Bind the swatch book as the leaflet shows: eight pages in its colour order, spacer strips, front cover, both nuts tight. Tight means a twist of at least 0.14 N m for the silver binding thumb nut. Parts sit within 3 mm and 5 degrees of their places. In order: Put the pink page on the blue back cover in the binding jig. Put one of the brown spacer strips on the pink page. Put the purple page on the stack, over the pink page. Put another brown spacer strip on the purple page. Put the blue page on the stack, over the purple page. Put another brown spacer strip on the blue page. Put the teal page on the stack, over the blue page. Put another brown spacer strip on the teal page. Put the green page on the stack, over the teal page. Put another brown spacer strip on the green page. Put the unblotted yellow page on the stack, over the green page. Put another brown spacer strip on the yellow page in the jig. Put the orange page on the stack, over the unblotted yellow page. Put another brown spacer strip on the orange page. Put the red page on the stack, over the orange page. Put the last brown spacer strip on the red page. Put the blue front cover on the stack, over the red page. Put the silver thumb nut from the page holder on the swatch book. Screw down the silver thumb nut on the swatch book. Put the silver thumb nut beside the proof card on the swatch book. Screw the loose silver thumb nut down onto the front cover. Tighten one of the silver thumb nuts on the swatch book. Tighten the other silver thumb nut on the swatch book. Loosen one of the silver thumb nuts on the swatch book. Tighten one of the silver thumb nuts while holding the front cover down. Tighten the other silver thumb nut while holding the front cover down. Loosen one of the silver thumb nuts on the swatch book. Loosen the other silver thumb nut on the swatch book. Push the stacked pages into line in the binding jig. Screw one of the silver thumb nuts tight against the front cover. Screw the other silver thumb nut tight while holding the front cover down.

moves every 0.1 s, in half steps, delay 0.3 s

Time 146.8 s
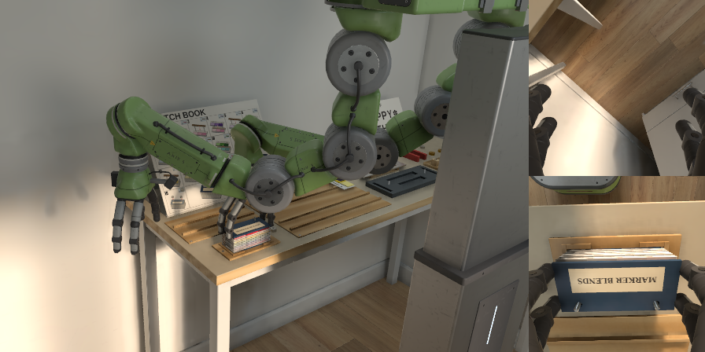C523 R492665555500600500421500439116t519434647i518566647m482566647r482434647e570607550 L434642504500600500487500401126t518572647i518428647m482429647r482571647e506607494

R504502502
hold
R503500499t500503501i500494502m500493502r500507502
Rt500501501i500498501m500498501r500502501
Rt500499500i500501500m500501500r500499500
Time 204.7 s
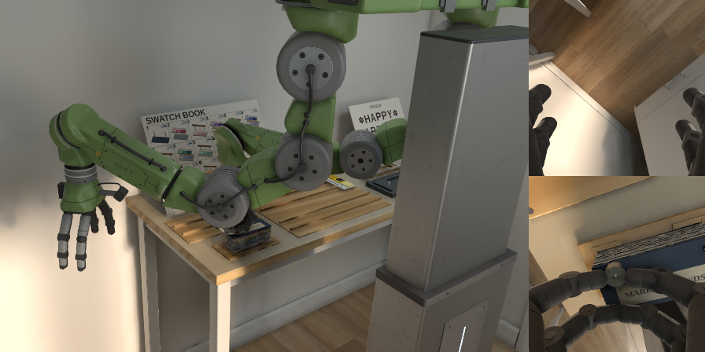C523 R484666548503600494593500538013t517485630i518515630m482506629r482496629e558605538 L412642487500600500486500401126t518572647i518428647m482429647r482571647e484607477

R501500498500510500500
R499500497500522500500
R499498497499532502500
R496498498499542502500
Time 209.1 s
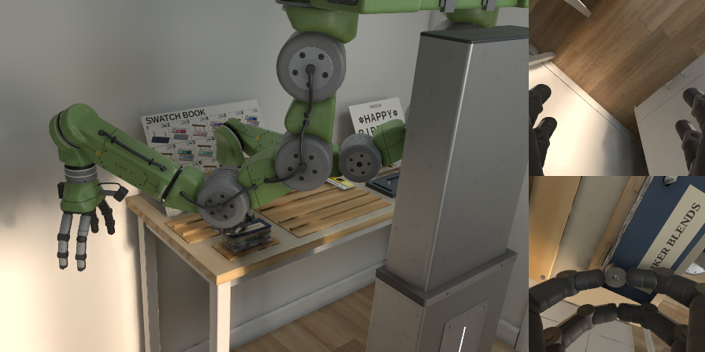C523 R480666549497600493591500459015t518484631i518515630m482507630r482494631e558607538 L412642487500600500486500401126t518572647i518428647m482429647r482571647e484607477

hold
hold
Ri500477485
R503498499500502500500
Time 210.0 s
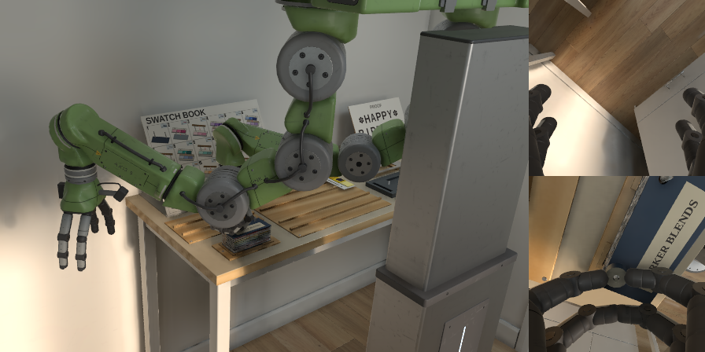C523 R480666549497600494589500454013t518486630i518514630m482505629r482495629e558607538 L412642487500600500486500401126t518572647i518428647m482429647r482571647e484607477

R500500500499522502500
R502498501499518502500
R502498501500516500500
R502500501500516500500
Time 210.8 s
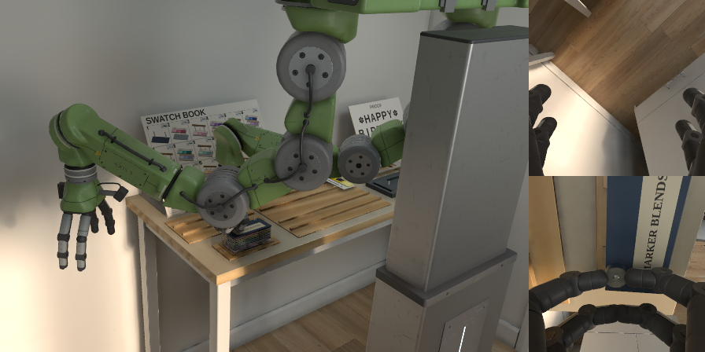C523 R479666550495600495565500424013t518486630i518514630m482505629r482495629e558608538 L412642487500600500486500401126t518572647i518428647m482429647r482571647e484607477

R500498504502546501500
R501500503502528501500
hold
hold
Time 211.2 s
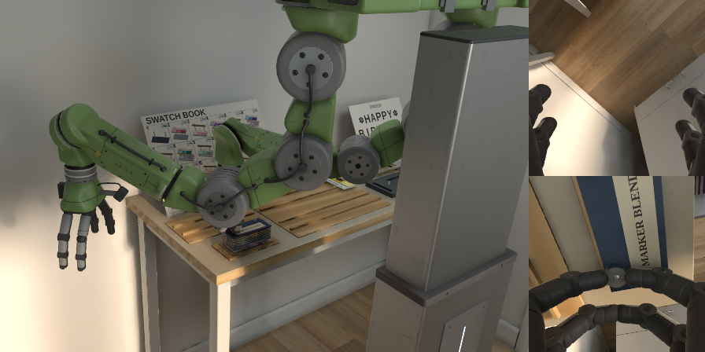C523 R478666551494600497539500408013t518486630i518514630m482505629r482495629e557609538 L412642488500600500486500401126t518572647i518428647m482429647r482571647e484607477

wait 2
Rt500508495i500487493m500489493r500511493
Rt499500500i500499500m500499500r500501500
Rt500499500i500501500m500501500r500499500
Rt500499500i500502500m500501500r500499500
Rt500498499i500502499m500502499r500498499
Rt500498499i500503500m500502499r500498499
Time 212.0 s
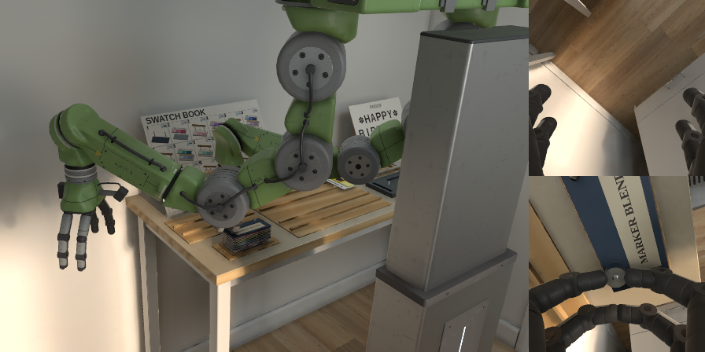C523 R478666551494600498532500405014t517484631i518515631m482506630r482494630e558609538 L412642487500600500486500401126t518572647i518428647m482429647r482571647e484607477

Rt500494500i500506500m500510500r500490500
Rt501496500i500504500m500510501r500490501
Rt501499500i500501500r500491501
Rt501502500
Ri500498500
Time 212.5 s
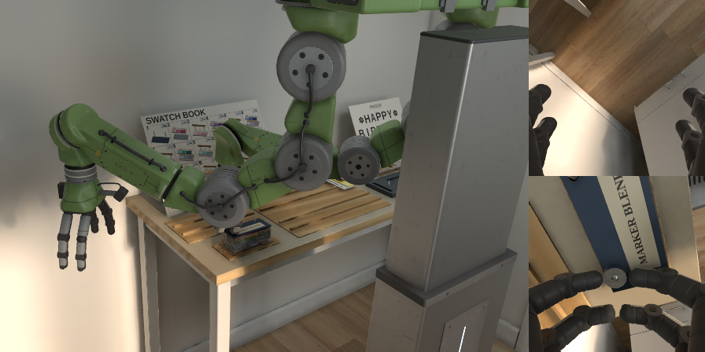C523 R478666551494600498532500405024t517480630i518519630m482512629r482488630e558609538 L412642487500600500486500401126t518572647i518428647m482429647r482571647e484607477

Rt500502500
Rm500501500
hold
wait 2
R502498501t500503500i500498500m500498500r500503500
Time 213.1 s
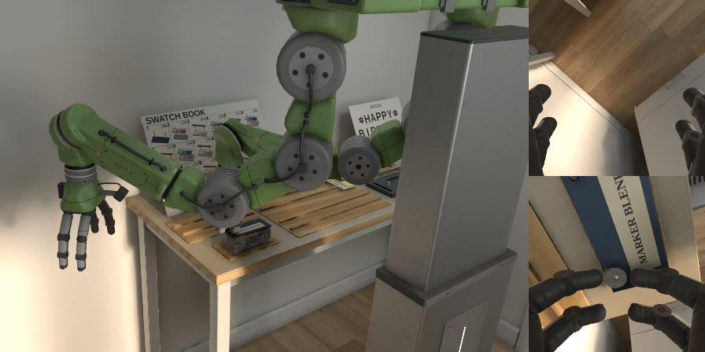C523 R478666551494600498532500405021t518481630i518519630m482518630r482482630e558609538 L412642487500600500486500401126t518572647i518428647m482429647r482571647e484607477

Rt500505500i500496500m500496500r500505500
Ri500496500
Rt500499500i500496500m500496500r500505500
Ri500501500m500496500r500505500
Ri500501500m500496500r500505500
Rm500496500r500505500
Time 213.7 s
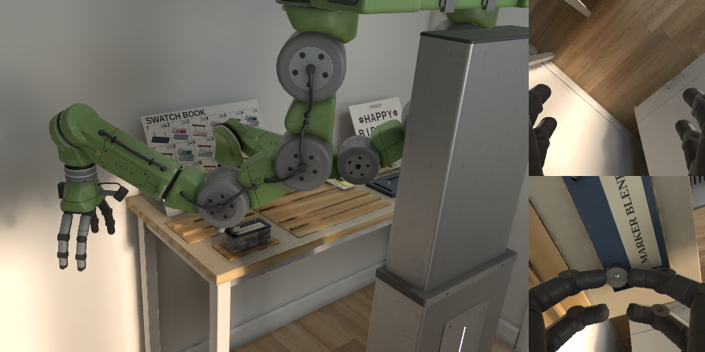C523 R477666551494600498532500405016t518485631i518516630m482516630r482485630e557609538 L412642488500600500486500401126t518572647i518428647m482429647r482571647e484607477

Rm500496500r500505500
Rm500496500r500505500
Rm500496500
Rm500495500
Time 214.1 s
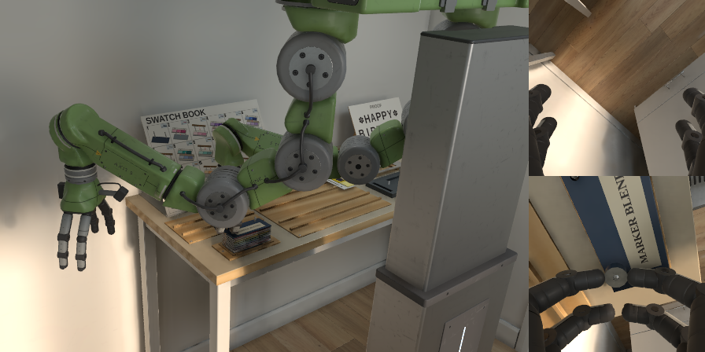C523 R478666551494600498532500405018t518483630i518517631m482511630r482491631e558609538 L412642487500600500486500401126t518572647i518428647m482429647r482571647e484607477

Rt500504499i500496498m500497498r500504498
Rt500510495i500486493m500488492r500513491
Rt500503500i500495500m500497499r500502499
Rt500505498i500493497m500492496r500508495
Rt500511495i500485492m500484491r500515490
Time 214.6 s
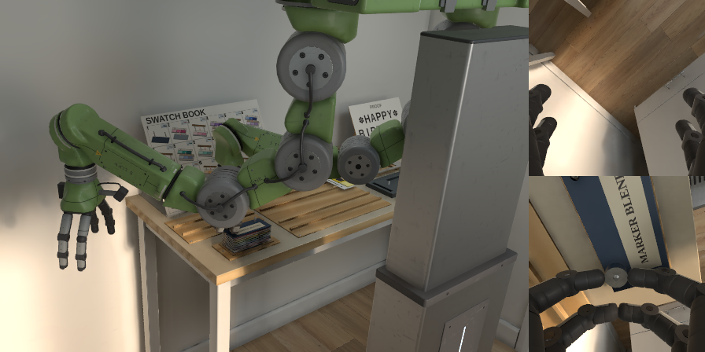C523 R478666551494600498532500405017t518483630i518517630m482507631r482494631e558609538 L412642487500600500486500401126t518572647i518428647m482429647r482571647e484607477

Rt500516490i500478485m500478484r500522483
hold
Rt500516490i500477485m500478484r500523483
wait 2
R503498499499510502500
R502498501499522502500
R501500503500534500500
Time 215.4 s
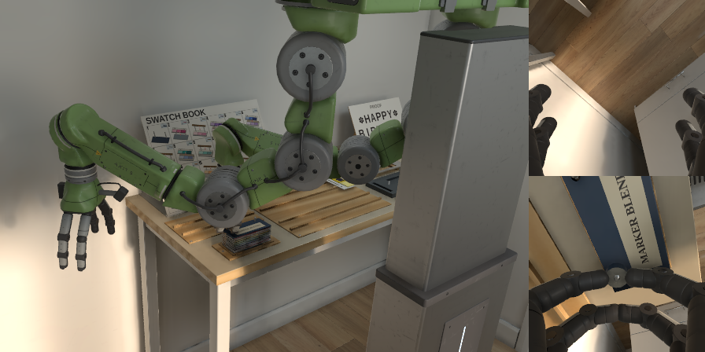C523 R478666551494600498532500405013t518486630i518515630m482506630r482496630e557609538 L412642488500600500486500401126t518572647i518428647m482429647r482571647e484607477

R502500505500544500500
R502498505500548500500
R502500505500548500500
R503500504500536500500
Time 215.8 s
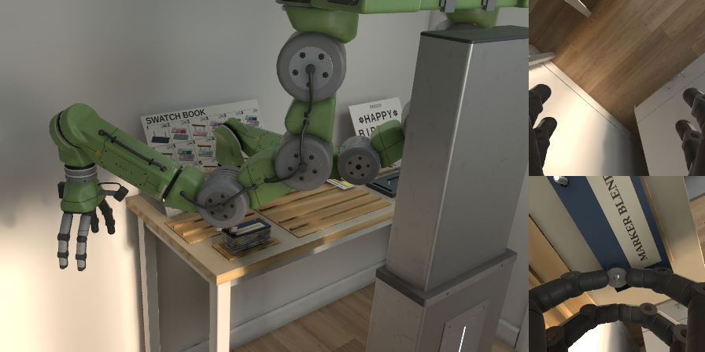C523 R477666552493600499517500402013t518486630i518515630m482506630r482496630e558609538 L412642488500600500486500401126t518572647i518428647m482429647r482571647e484607477

R504498502500524500500
R502500501500518500500
R502500501500516500500
R504498502502516501500
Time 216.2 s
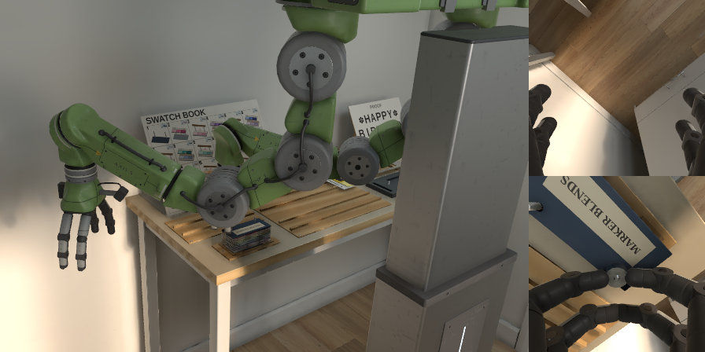C523 R477666554493600501486500401013t518486630i518515630m482506630r482496630e557609538 L412642488500600500486500401126t518572647i518428647m482429647r482571647e484607477

R502498501501516503500
R502500501499516502500
R504500502500516500500
R504500502500518500500
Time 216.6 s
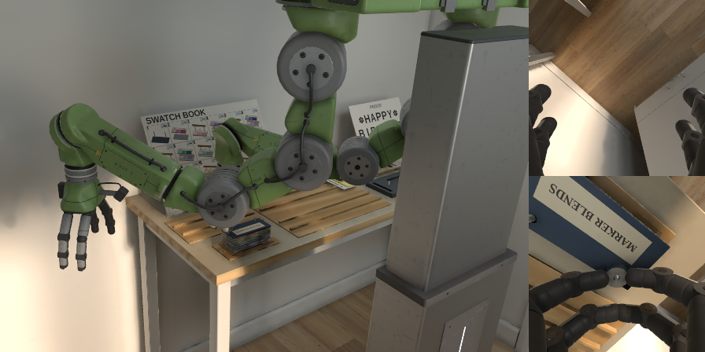C523 R477666554494600502473500404013t518486630i518515630m482506630r482496630e557610538 L412642487500600500486500401126t518572647i518428647m482429647r482571647e484607477

R502500501500518500500
R502500501500516500500
R504500500500514500500
R503498499500498500500
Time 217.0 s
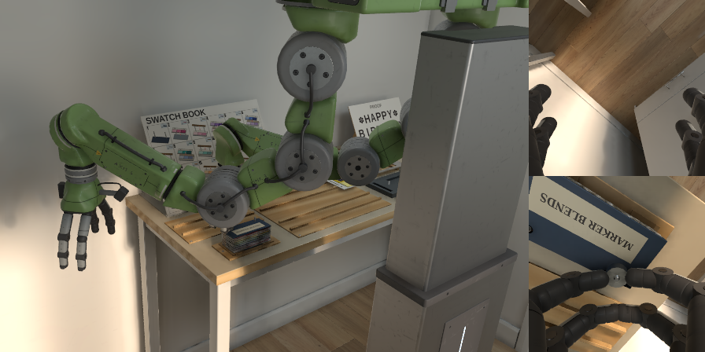C523 R478666555493600502462500408013t518486630i518515630m482506630r482496630e557610538 L412642487500600500486500401126t518572647i518428647m482429647r482571647e484607477

hold
hold
hold
hold
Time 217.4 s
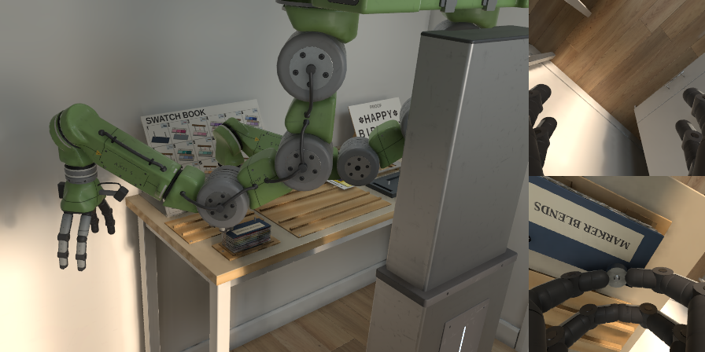C523 R478666555494600503456500410013t518486630i518515630m482506630r482496630e557610538 L412642488500600500486500401126t518572647i518428647m482429647r482571647e484607477

Rt501513493i499481489m500481488r500519487
Rt500505498i500492497m500492496r500508496
Rt500499500i500500501m500499500r500501500
Rt500499500i500501500m500501500r500499500
Rt500498499i500502499m500501499r500499499
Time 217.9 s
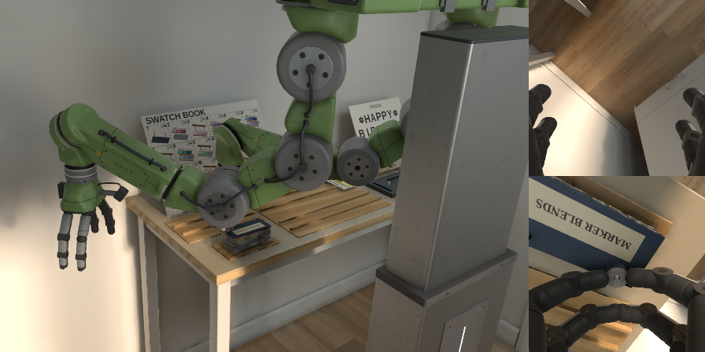C523 R478666555494600503457500410013t518486630i518515630m482506630r482496630e557610538 L412642487500600500486500401126t518572647i518428647m482429647r482571647e484607477

Rt500498499i500502499m500502499r500498499
Rt500495499i500505499m500505499r500495499
Rt500494500i500506500m500510500r500488500
Rt500497500i500504500r500489500
Rt500501500i500500501
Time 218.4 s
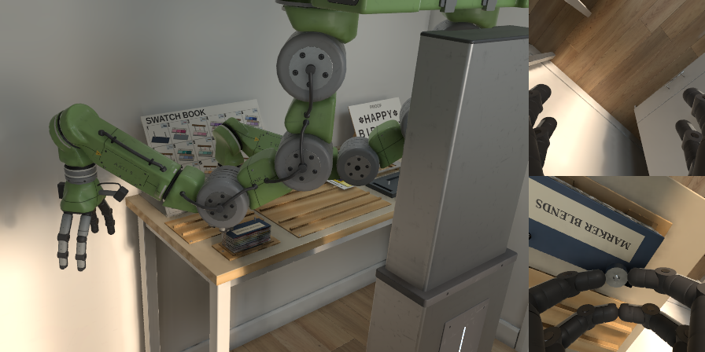C523 R478666555494600503457500410019t518483630i518517630m482509630r482493631e557610538 L412642487500600500486500401126t518572647i518428647m482429647r482571647e484607477

Ri500497500m500503500
hold
hold
R500500500
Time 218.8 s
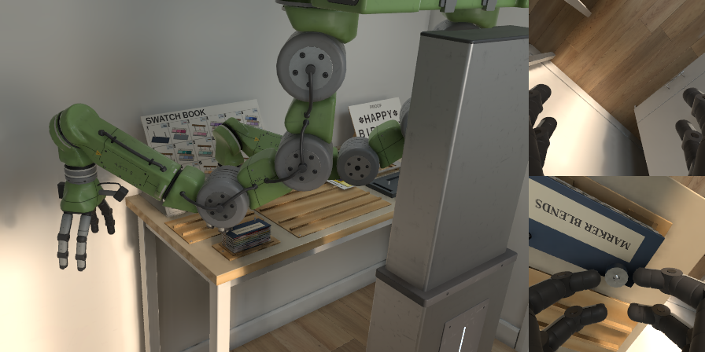C523 R478666555494600503457500410026t518480630i518521631m482518631r482482631e557610538 L412642487500600500486500401126t518572647i518428647m482429647r482571647e484607477

Rt501503500i500497500m500497500r500503500
Rt501505500i500495500m500495500r500505500
Rr500505500
Rt500504500i500495500m500495500r500505500
Rt500498500i500501500m500495500r500505500
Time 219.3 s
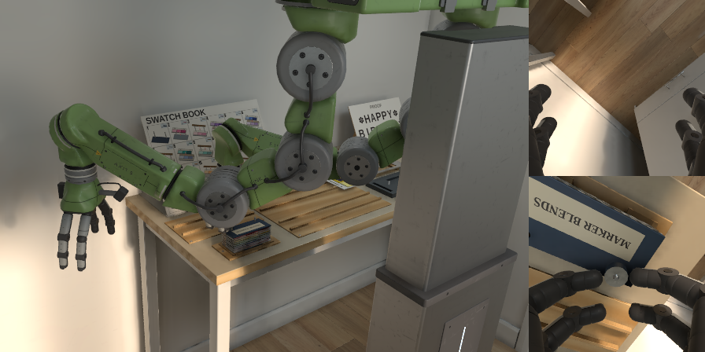C523 R477666555494600503457500410021t518481630i518519630m482518630r482482631e557610538 L412642487500600500486500401126t518572647i518428647m482429647r482571647e484607477

R503498499i500501500m500495500r500505500
Rm500495500r500505500
Rm500495500r500505500
Rm500495500r500505500
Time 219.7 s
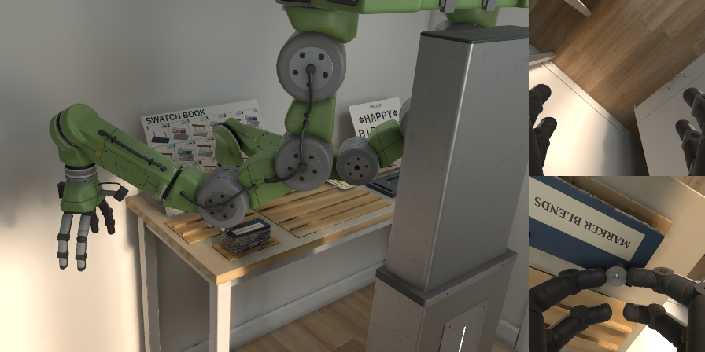C523 R477666555494600503457500410016t519484631i518516631m482512631r482488631e557610538 L412642487500600500486500401126t518572647i518428647m482429647r482571647e484607477

Rt500505498i500494497m500496497r500504497
Rt500511495i500485492m500488491r500512491
Rt500506501i500499500m500497500r500502500
Rt500505498i500493496m500493496r500508496
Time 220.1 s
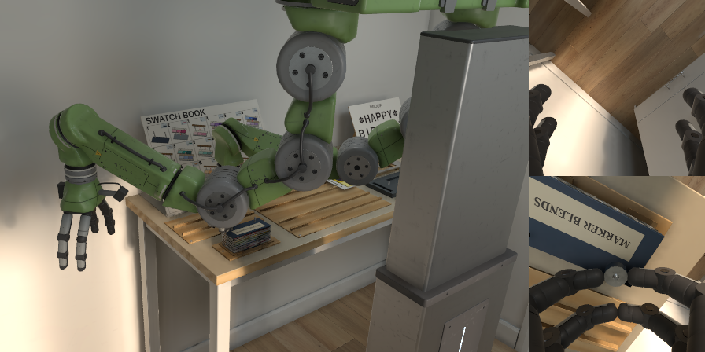C523 R477666555494600503457500410019t519482630i518517631m482507631r482493631e557610538 L412642487500600500486500401126t518572647i518428647m482429647r482571647e484607477

Rt500510494i500484491m500485491r500516490
Rt500515489i500477484m500478483r500523482
Ri500477485m500479484
Rt499515490i500476485m500478484r500522483
hold
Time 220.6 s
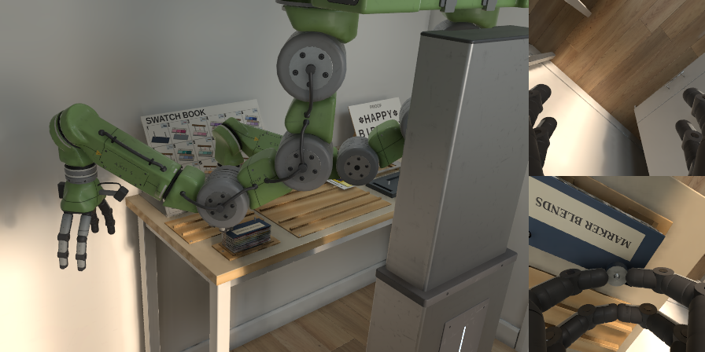C523 R477666555494600503457500410013t519486630i518515630m482506630r482495630e557610538 L412642488500600500486500401126t518572647i518428647m482429647r482571647e484607477

hold
R503498499500510500500
R504500502500522500500
R504500505500534500500
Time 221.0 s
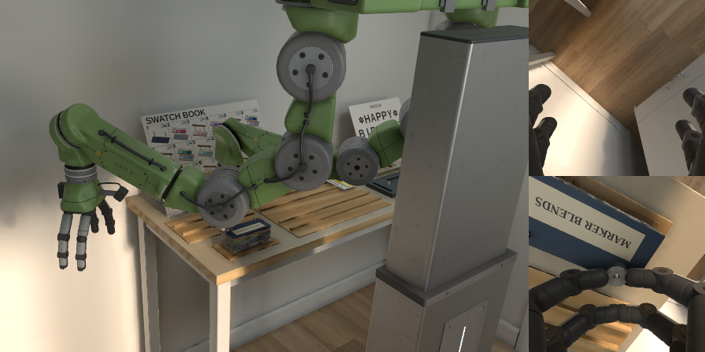C523 R477666555494600503457500410013t518486630i518515630m482505630r482495630e557610538 L412642488500600500486500401126t518572647i518428647m482429647r482571647e484607477

R506500506500544500500
R507500504500548500500
R507500504502548501500
R505500503501536503500
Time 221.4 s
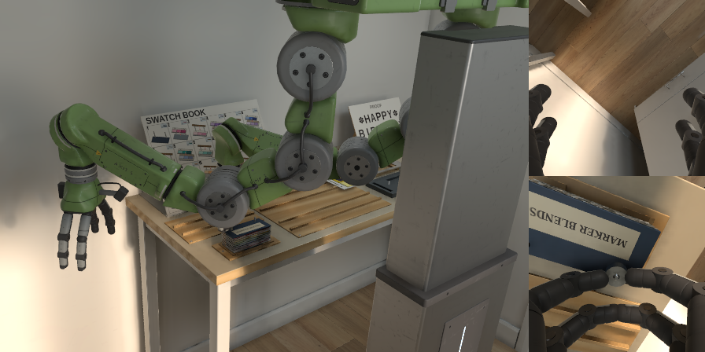C523 R478666556495600503444500417013t518486630i518515631m482505630r482495630e557610538 L412642488500600500486500401126t518572647i518428647m482429647r482571647e484607477

R504500500499524502500
R504500500500518500500
R503500499500516500500
R503500499500516500500
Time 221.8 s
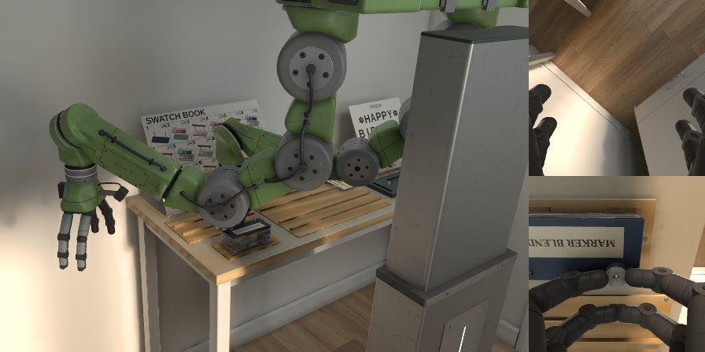C523 R479666557495600505421500439013t518486630i518515631m482505630r482495630e557610538 L412642488500600500486500401126t518572647i518428647m482429647r482571647e484607477

R504500500500518500500
R504500500500518500500
R504500500500518500500
R503500499500516500500
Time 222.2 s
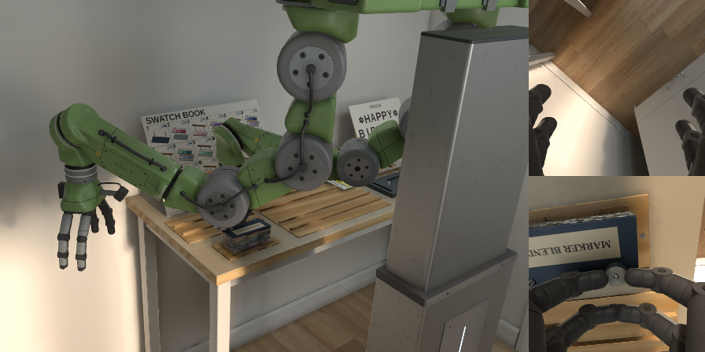C523 R479666557496600505414500449013t518486630i518515631m482505630r482495630e557610538 L412642488500600500486500401126t518572647i518428647m482429647r482571647e484607477

R503498499500496500500
Rt501516490i499477485
hold
hold
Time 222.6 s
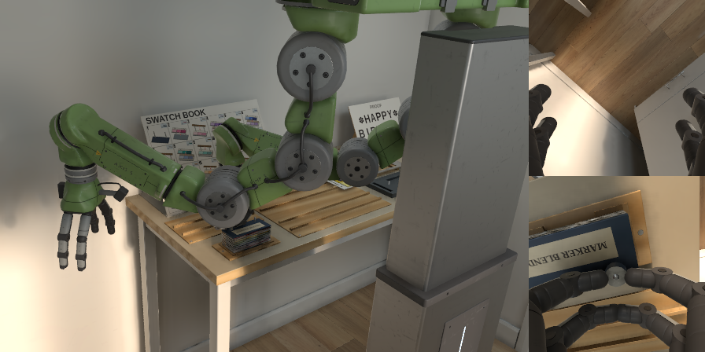C523 R480666557497600506408500460013t517486630i518515631m482505630r482495630e557610539 L412642487500600500486500401126t518572647i518428647m482429647r482571647e484607477

Ri499477485
Rt500511493i499484491m500485490r500516490
Rt500503498i500496498m500496498r500504498
Rt500499500i500501500m500501500r500499500
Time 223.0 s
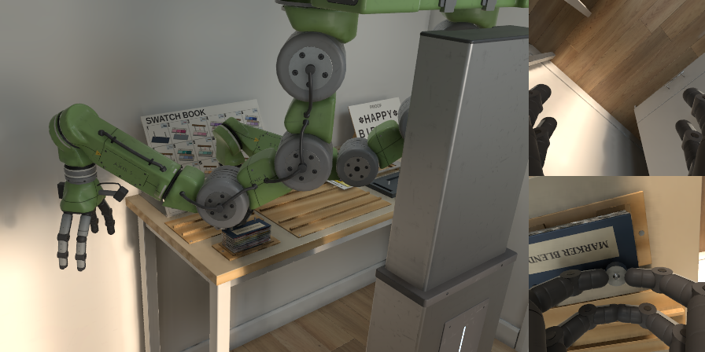C523 R480666557497600506410500455013t518486631i518515631m482505630r482495630e557610539 L412642487500600500486500401126t518572647i518428647m482429647r482571647e484607477

Rt500498500
Rt500498500i500502500m500501500r500499500
Rt500497500i500502500m500502500r500498500
Rt500494500i500506500m500509500r500491500
Rt500495500m500511500r500489500
Rt500499500i500502500
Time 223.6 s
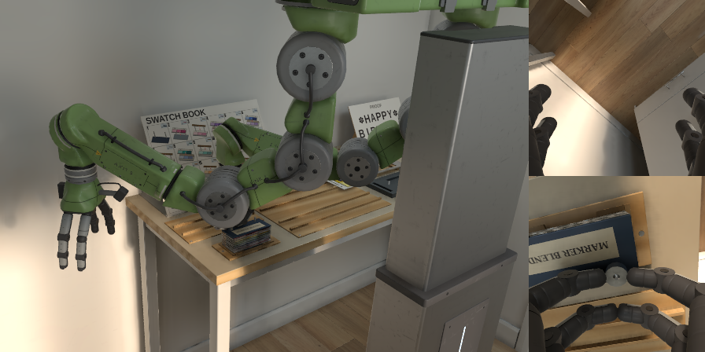C523 R480666557497600506410500456017t518484631i518517631m482507630r482493631e557610539 L412642487500600500486500401126t518572647i518428647m482429647r482571647e484607477

Rt500502500i500498500
hold
hold
R501488498t500501500
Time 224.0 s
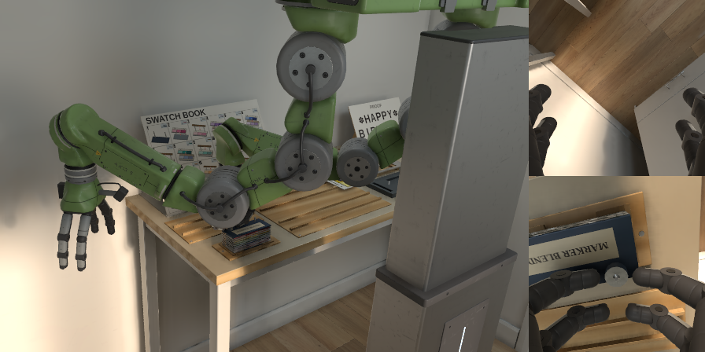C523 R480666557497600506410500456027t518479631i518522631m482517630r482484631e557610539 L412642487500600500486500401126t518572647i518428647m482429647r482571647e484607477

R503472499
R509454505500502500500
R519446510500508500500t500498500i500502500m500502500r500497500
R547458527502522501500t500496500i500504500m500504500r500496500
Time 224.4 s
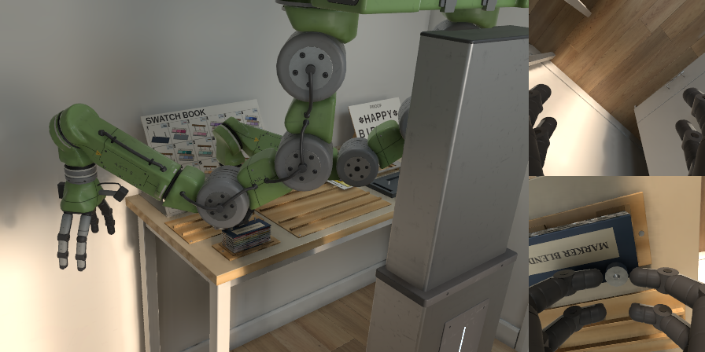C523 R480665557497600506410500456022t518481631i518519631m482519631r482482631e557610539 L412642487500600500486500401126t518572647i518428647m482429647r482571647e484607477

R574476544503534499500
R588488552503540499500
R590490556503544499500
R592492557503544499500
